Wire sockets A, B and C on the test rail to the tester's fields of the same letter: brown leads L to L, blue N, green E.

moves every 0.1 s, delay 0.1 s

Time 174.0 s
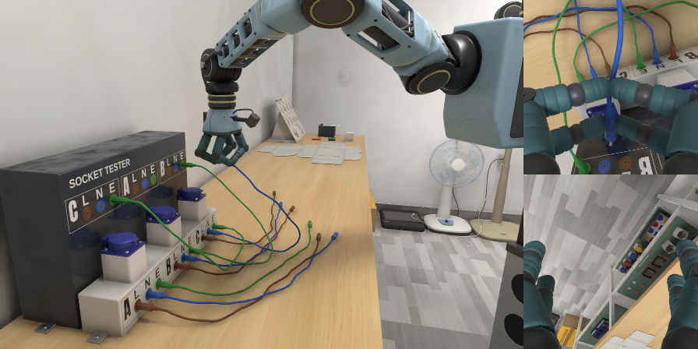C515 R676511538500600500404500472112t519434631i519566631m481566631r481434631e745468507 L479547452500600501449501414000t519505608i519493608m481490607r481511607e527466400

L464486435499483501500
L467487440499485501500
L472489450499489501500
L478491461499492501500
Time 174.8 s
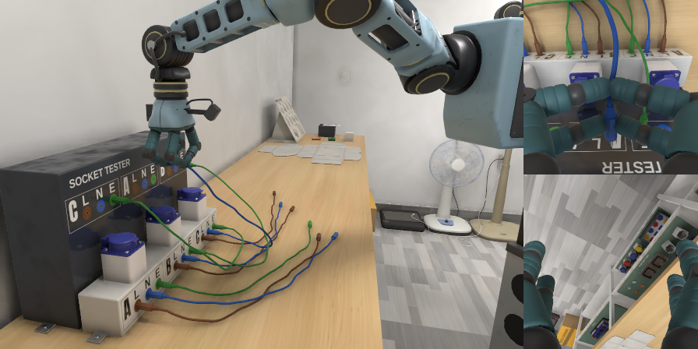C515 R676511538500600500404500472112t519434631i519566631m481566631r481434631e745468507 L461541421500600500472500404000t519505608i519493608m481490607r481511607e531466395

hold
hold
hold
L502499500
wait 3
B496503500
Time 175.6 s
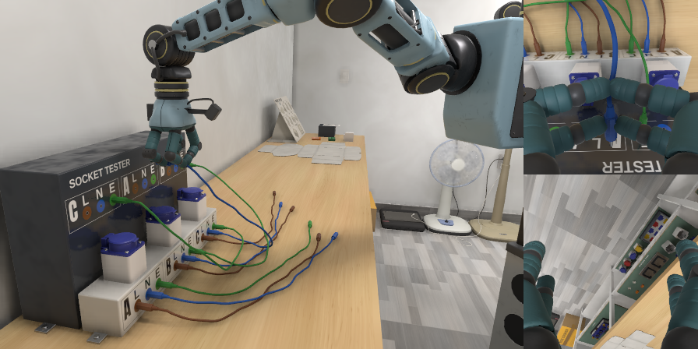C515 R676511538500600500404500472112t519434631i519566631m481566631r481434631e745468507 L462541422499600500472500404000t519505608i519493608m481490607r481511607e531466395

B487510500
B475519500
B466525500
B465525500
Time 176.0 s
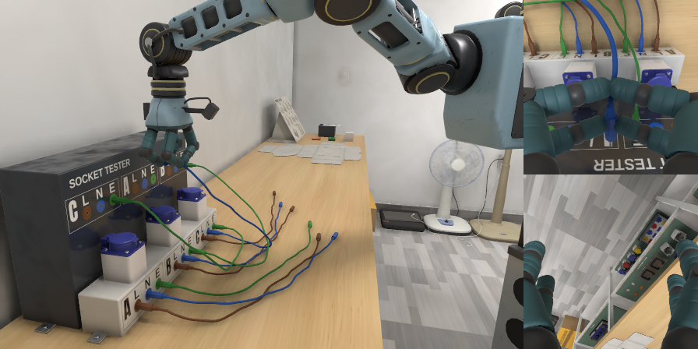C515 R674512533500600499404500472112t519434631i519566631m481566631r481434631e743468501 L460540417499600499472499404000t519505608i519493608m481490607r481511607e529466389

L499501497501500499500 B472520500
L501499504 B485511500
hold
hold
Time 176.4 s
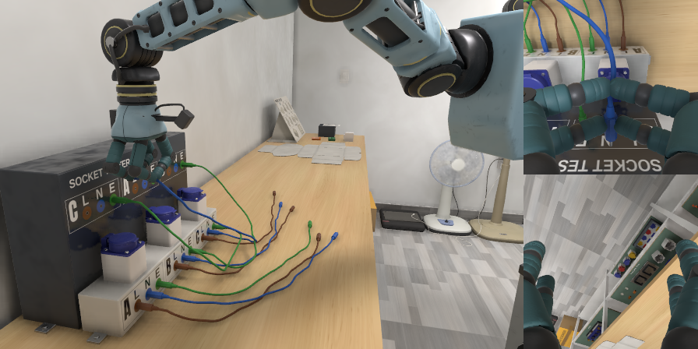C515 R668510515501600501404501472112t519434631i519566631m481566631r481434631e738468487 L454542399500600501472501404000t519505608i519493608m481490607r481511607e524466375

hold
hold
hold
hold
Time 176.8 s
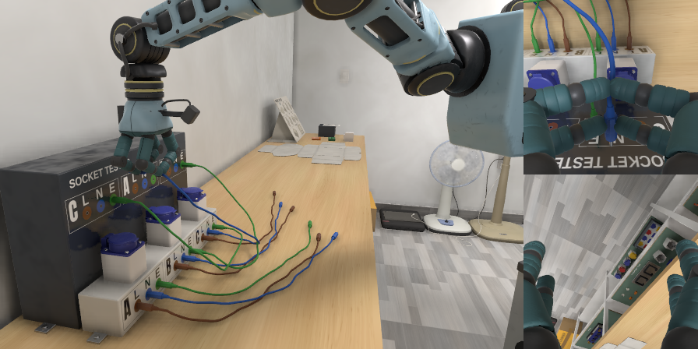C515 R669512519500600499404500472112t519434631i519566631m481566631r481434631e738468488 L455541403500600500472500404000t519505608i519493608m481490607r481511607e524466376

hold
hold
hold
hold
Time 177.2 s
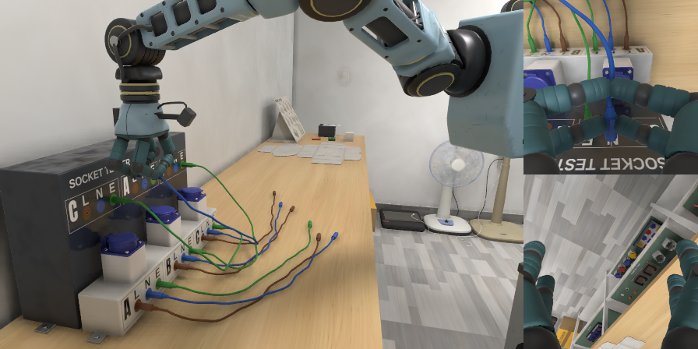C515 R669511518500600500404500472112t519434631i519566631m481566631r481434631e738468488 L454541402500600500472500404000t519505608i519493608m481490607r481511607e524466376

hold
L501509498
L501520498
L497531499
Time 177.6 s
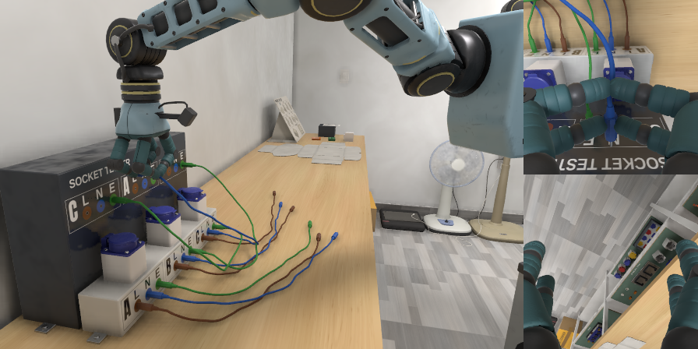C515 R669511518500600500404500472112t519434631i519566631m481566631r481434631e738468488 L454542402500600500472500404000t519505608i519493608m481490607r481511607e524467376

L493535500
L488532501500499501500
L488524502
L491514502
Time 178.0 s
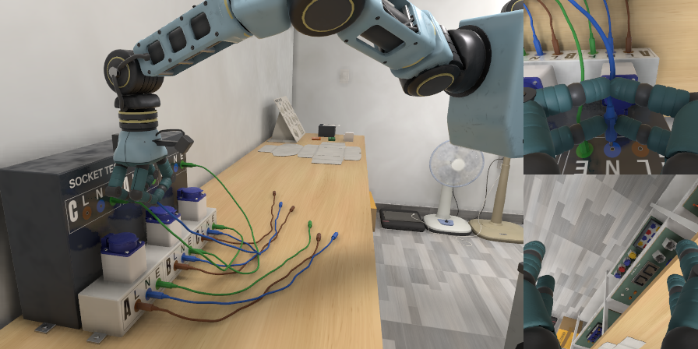C515 R669511518500600500404500472112t519434631i519566631m481566631r481434631e738468488 L452553402500600500472500404000t519505608i519493608m481490607r481511607e520471378

hold
hold
hold
hold
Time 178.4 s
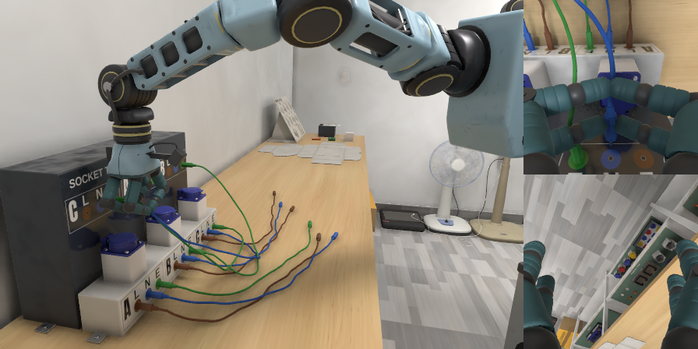C515 R669511518500600500404500472112t519434631i519566631m481566631r481434631e738468488 L449557403499600500473500404000t519505608i519494608m481490607r481511607e517474379

hold
hold
L497498501500500499500
L492498502500501498500
L489498503
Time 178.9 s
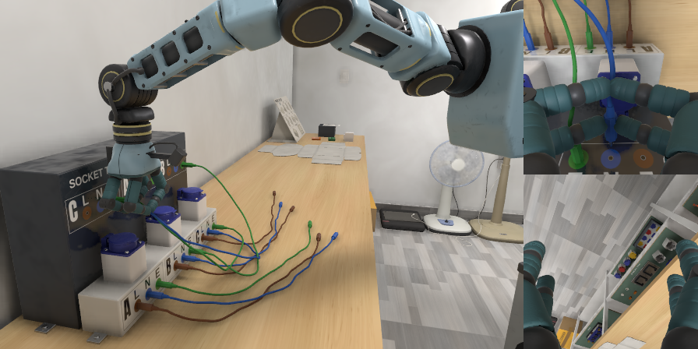C515 R669511518500600500404500472112t519434631i519566631m481566631r481434631e738468488 L449557403500600500473500404000t519505608i519494608m481490607r481511607e517474380

L488499503499500499500
L491499502
L494499501
L495499501
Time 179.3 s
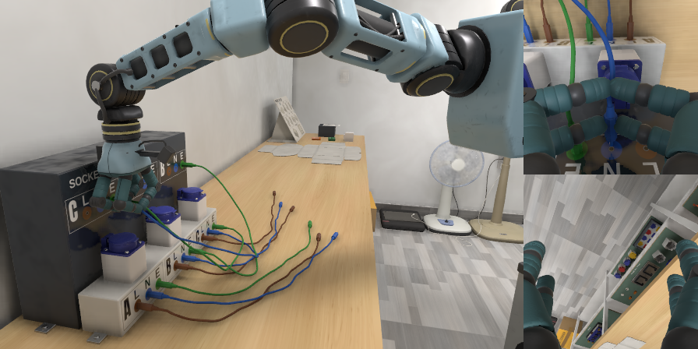C515 R669511518500600500404500472112t519434631i519566631m481566631r481434631e738468488 L445557404502600499473500404000t519505608i519494608m481490607r481511607e514477383

L496498501
L496498501
L497499501
L498499500
